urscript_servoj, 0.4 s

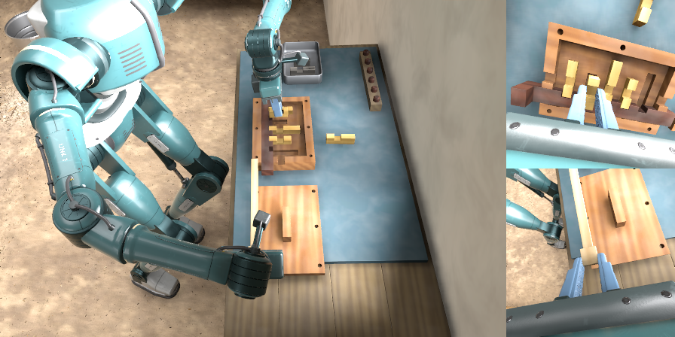R joints 77 51 -77 56 -64 98 -104, 511 -345 890, -21 55 -81, 94 34 -1, 23. L joints 76 30 -81 113 70 -99 100, 418 85 879, 16 6 -99, 33 -94 0, 15. Torso joints 341. Base. Camera 714 -782 1756, -25 58 -77, 94 34 -5
servoj([1.3379, 0.8959, -1.3353, 0.9715, -1.1120, 1.7139, -1.8154]) # right
rq_move(203) # right
servoj([1.3292, 0.5156, -1.4097, 1.9643, 1.2254, -1.7218, 1.7390]) # left
rq_move(220) # left
set_torso([0.341])
set_base([0.000, 0.000, 0.0000])

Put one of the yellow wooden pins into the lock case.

servoj([1.3377, 0.8959, -1.3350, 0.9707, -1.1112, 1.7144, -1.8159]) # right
rq_move(238) # right
servoj([1.3209, 0.5199, -1.4146, 1.9615, 1.2160, -1.7138, 1.7360]) # left
rq_move(239) # left
